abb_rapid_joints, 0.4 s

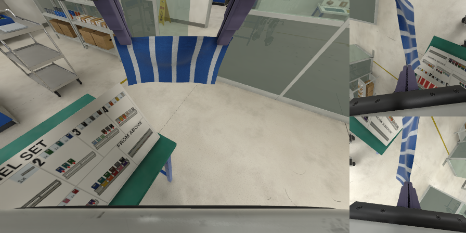R joints 145 31 -104 105 -67 85 -20, 445 -106 434, 47 1 -88, 88 0 47, 2. L joints 140 32 -97 105 -71 90 -18, 445 109 435, 47 1 -88, -88 0 -47, 2. Torso joints 395. Base. Head 0 52. Camera 145 0 537, 62 0 -79, 0 -100 0
T_ROB_R: MoveAbsJ [145.2,31.1,-103.7,105.1,-67.1,84.7,-20.0], vmax, fine, tool0;
T_ROB_R: g_MoveTo 2.3;
T_ROB_L: MoveAbsJ [140.0,31.8,-97.2,105.4,-71.2,89.8,-17.8], vmax, fine, tool0;
T_ROB_L: g_MoveTo 2.3;
Set_torso [395.3];
Set_base [0.0,0.0,0.0];
Set_head [0.0,52.0];

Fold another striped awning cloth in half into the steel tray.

T_ROB_R: g_MoveTo 0.6;
T_ROB_L: MoveAbsJ [140.0,31.9,-97.2,105.5,-71.2,89.8,-17.8], vmax, fine, tool0;
T_ROB_L: g_MoveTo 1.1;
Set_base [-10.3,-1.7,13.2];
